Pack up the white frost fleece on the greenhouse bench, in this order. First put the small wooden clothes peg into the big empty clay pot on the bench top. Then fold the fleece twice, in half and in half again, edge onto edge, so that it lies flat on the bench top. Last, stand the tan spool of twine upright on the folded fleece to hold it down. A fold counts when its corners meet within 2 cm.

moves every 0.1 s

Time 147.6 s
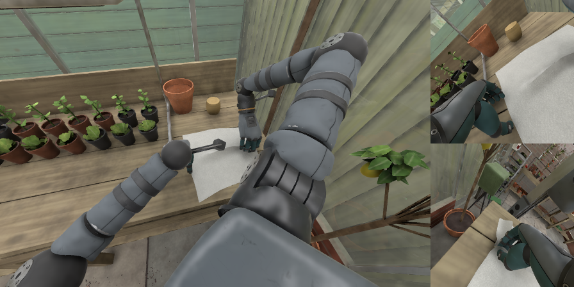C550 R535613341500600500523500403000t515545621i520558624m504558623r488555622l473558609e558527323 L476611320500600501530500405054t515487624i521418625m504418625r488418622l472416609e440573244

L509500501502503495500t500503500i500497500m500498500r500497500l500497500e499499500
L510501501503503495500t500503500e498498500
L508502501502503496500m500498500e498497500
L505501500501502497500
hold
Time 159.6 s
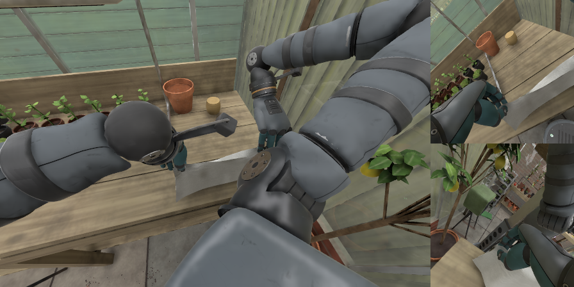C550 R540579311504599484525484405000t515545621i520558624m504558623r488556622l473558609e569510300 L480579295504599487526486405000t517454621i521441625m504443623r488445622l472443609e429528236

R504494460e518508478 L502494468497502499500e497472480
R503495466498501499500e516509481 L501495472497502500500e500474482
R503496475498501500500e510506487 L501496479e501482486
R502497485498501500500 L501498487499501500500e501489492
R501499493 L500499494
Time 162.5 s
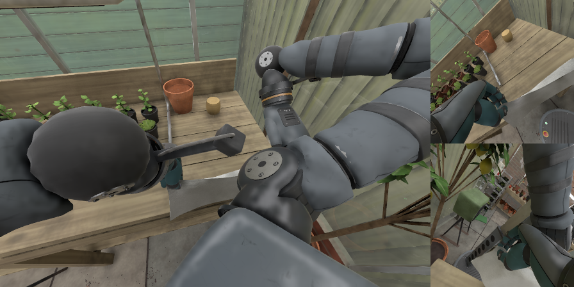C550 R541573296505598480523479405000t515545621i520558624m504558623r488556622l473558609e577513289 L480573283504598483523482404000t517454621i521441625m504443623r488445622l472443609e429515227

R500492501e503505502 L499492500
R500495500e502503502 L499494500
hold
hold
hold
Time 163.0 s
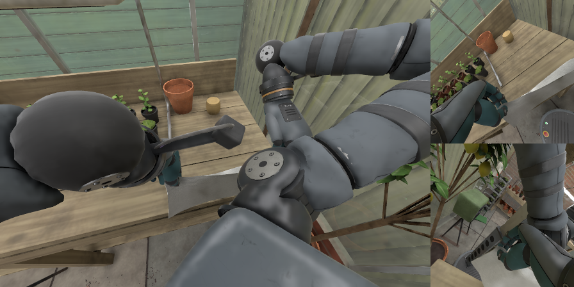C550 R541571296505598480523479405000t515545621i520558624m504558623r488556622l473558609e577515290 L480571283504598483523482404000t517454621i521441625m504443623r488445622l472443609e429514227

hold
hold
hold
hold
hold
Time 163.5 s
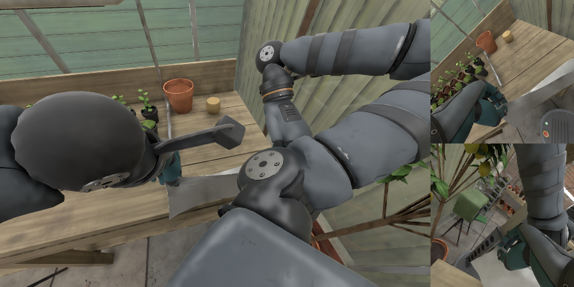C550 R541571296505598480523479405000t515545621i520558624m504558623r488556622l473558609e577515290 L480572283504598483523482404000t517454621i521441625m504443623r488445622l472443609e429514227

hold
hold
hold
hold
hold
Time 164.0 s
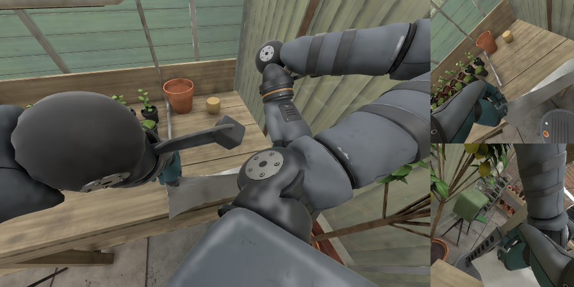C550 R541571296505598480523479405000t515545621i520558624m504558623r488556622l473558609e577515290 L480572283504598483523482404000t517454621i521441625m504443623r488445622l472443609e429514227

hold
hold
hold
hold
hold
R500500501 L500501501e502498500
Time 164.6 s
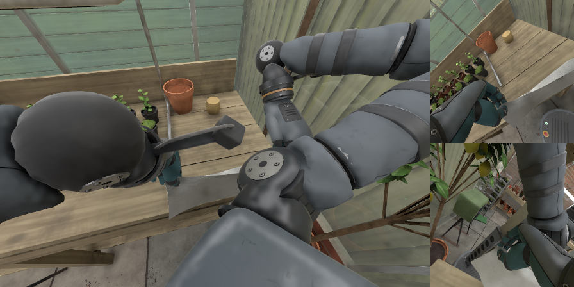C550 R541571296505598480523479405000t515545621i520558624m504558623r488556622l473558609e577515290 L480572283504598483523482404000t517454621i521441625m504443623r488445622l472443609e429514227

R500502503 L500502504e505496501
R499505507 L499505508e506495503
R498509511 L499508511500500499500e505499506
R498513515 L498513512
R497516516500499500500i500491497 L498516511501499500500
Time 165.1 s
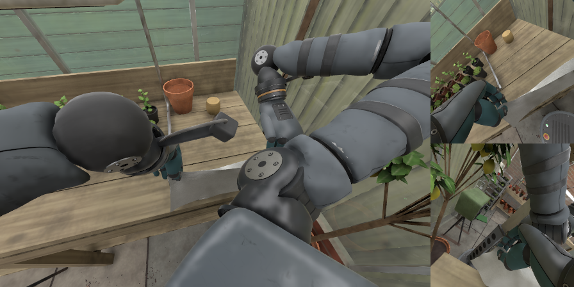C550 R540575302505598480523479405000t515545621i520558624m504558623r488556622l473558609e576517296 L479575289505598483523482404000t517454621i521441625m504443623r488445622l472443609e431514229

R496518517501498500500 L498518509e500513511
R496518517 L498518509502498500500e499514511
R496518517501499500500l500499500 L498518509502498500500e501513511
R496518517501498501500 L498518510501498501500e500516512
R496518517501498501500 L497518511501498501500e499522513
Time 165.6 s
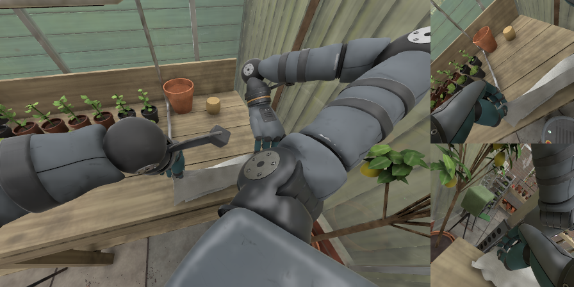C550 R538586312505598480526480406000t515545621i521558625m504558623r488556622l472558609e573523307 L478586295505599485526484405000t517454621i521441625m504443623r488445622l472443609e431521235

R496517518501498500500 L497518512e498525512
R495517518 L497518512501499500500e498527512
R495518518502499500500 L497518513502498500500e499527511
R496518517502499500500 L497518513e500528510
R496518517501498500500 L497518513501499501500e502528510
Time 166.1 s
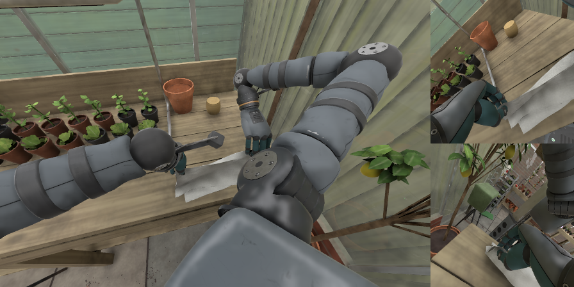C550 R535596323506598482528481406000t515545621i521558625m504558623r488556622l472557609e568530317 L476596303505599487529486405000t517454621i521441625m504443623r488445622l472443609e430536240

R495518517 L496518514501499501500e503525508
R495518517501499501500 L496519514501499500500e505525508
R496518517501499501500 L497518514501499500500e505526507
R496517517501499500500 L497517513501499500500e506527507
R496516515501499500500 L497516511501499500500e507526505
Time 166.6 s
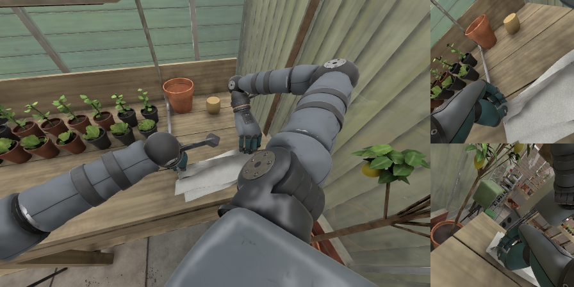C550 R532606333505598483531482407000t515545621i521558625m504558623r488556622l472557609e563539324 L474606311505599488531487406000t517455621i521441625m504443623r488445622l472443609e433549244

R496513512 L497514510e507524504
R498509508 L499509506e506517503
R499506504 L500505503e504510502
R500502501 L500502501e503504502
Le502502501
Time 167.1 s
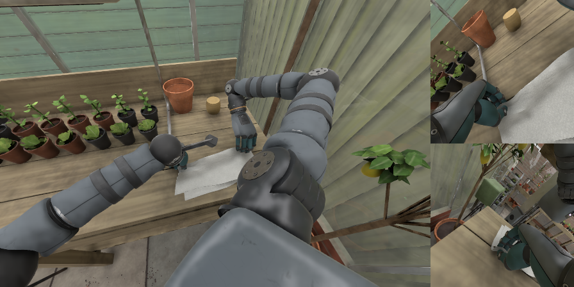C551 R531611338506598483531482407000t516545621i521558625m504558623r488556622l472557609e560544327 L473611315505599488531487406000t517454621i521441625m504443623r488445622l472443609e435557245

R500499499
L500499498
hold
hold
hold
R502495495 L501496495
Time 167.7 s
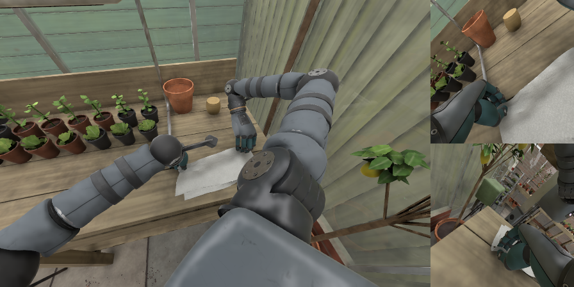C551 R531611338505598483531482407000t516545621i521558625m504559623r488556622l472557609e559544327 L473611315505599488531487406000t517454621i521441625m504443623r488445622l472443609e435558245

R503491490 L502490491
R505484483499501500500 L503483485499501500500
R506478478498502499500 L505477480497502500500
R507474474 L506471477e494480497
R508472471499501500500 L506467476498501500500e494470495
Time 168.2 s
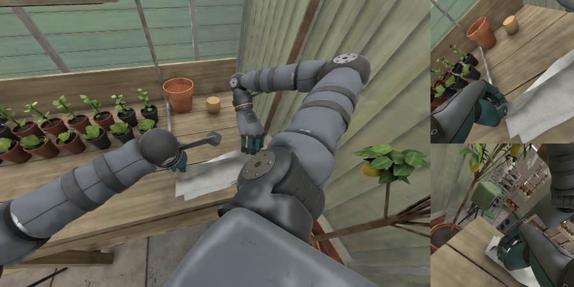C551 R534600327506598482529481406000t515545621i521558625m504558623r488556622l472557609e565535321 L476599305504599485530485406000t517454621i521441625m504443623r488445622l472443609e431551243

R508470470499501500500 L506466475e496462494
R508470471 L506465476499501500500e497458491
R507471472 L506465477e499459489
R507472474 L506464478e502458487
R507474475m500498500 L506465479e505458485
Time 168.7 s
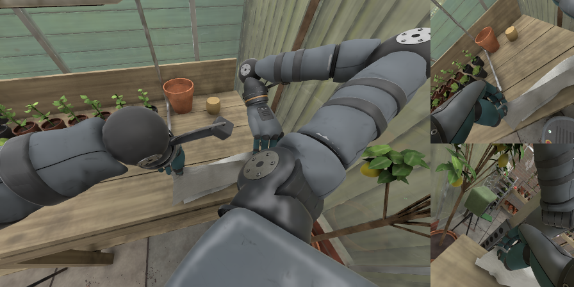C550 R538584313506598481529480406000t515545621i521558625m504558623r488556622l472557609e572523309 L479580293504599484529484406000t517454621i521441625m504443623r488445622l472443609e429529237

R506476477 L506465481e507460484
R505481482t502511496 L505471485e507468485
R504487487 L503478489e507476488
R502492492 L501487493e506484491
R501496496i499490497m500498499r500499500l500499500 L501494497e504491495
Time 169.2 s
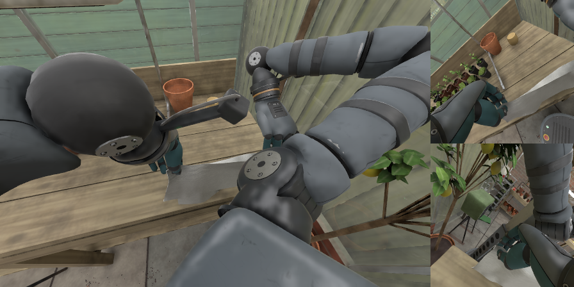C550 R540576306506598481529480406000t516545622i521558625m504558624r488556622l472557609e575518300 L481567288504599484529484406000t517454621i521441625m504443623r488445622l472443609e432513229

Rt502511495 Le503496499
Rm500497499
Rt502512495 L500500498
hold
hold
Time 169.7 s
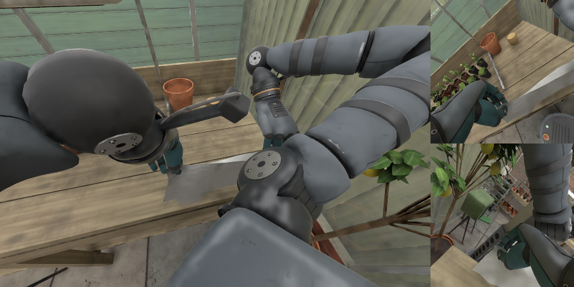C550 R540576306506598481529480406000t515545622i520558625m504557624r488555622l472556609e575518300 L481567288504599484529483406000t517454621i521441625m504443623r488445622l472443609e433511228

hold
hold
hold
hold
hold
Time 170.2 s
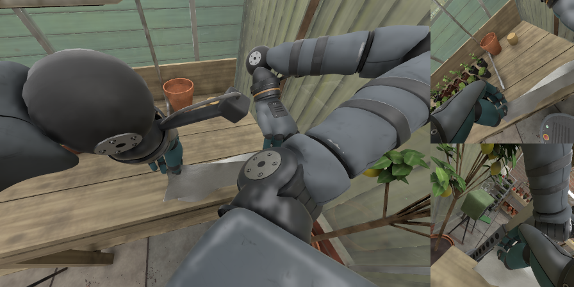C550 R540576306506598481529480406000t515545622i520558625m504557624r488555622l472556609e575518300 L481567288504599484529483406000t517454621i521441625m504443623r488445622l472443609e433511228

hold
hold
hold
hold
hold
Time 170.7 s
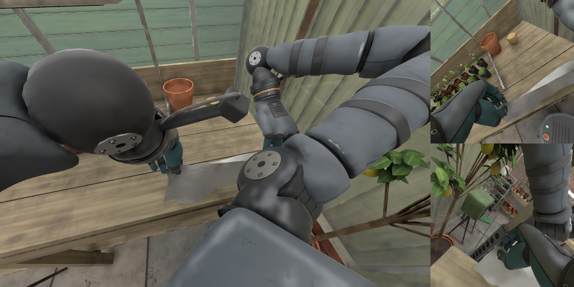C550 R540576306506598481529480406000t515545622i520558625m504557624r488555622l472556609e575518300 L481567288504599484529483406000t517454621i521441625m504443623r488445622l472443609e433511228

hold
hold
hold
hold
hold
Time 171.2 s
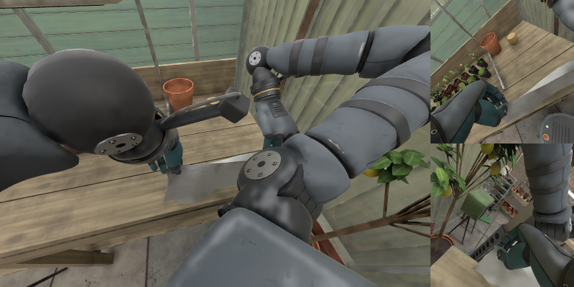C550 R540576306506598481529480406000t515545622i520558625m504557624r488555622l472556609e575518300 L481567288504599484529483406000t517454621i521441625m504443623r488445622l472443609e433511228

hold
hold
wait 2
L500500498499500501500
R500501499 L500501499499500503500e508493501
R499502499500501500500 L501503500499500505500e513489502
